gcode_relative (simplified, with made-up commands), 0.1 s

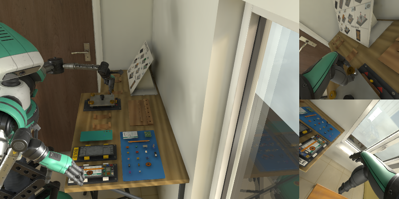R 322 -435 1029, 0 0 -100, 100 0 0, 96, tips 15 -12 123, 21 106 124, 4 106 125, -13 107 122, -28 104 102. L 496 448 929, 1 0 -100, -25 -97 0, 12, tips 15 -28 124, 16 -64 125, 6 -45 63, -10 -43 56, -22 -42 51. Base. Camera 507 -1190 1761, 13 87 -48, 99 -13 3

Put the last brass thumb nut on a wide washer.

T2 G91 G1 X0.5 Y-0.7 Z-1.2 A0.0 B0.0 C0.0 S0.0
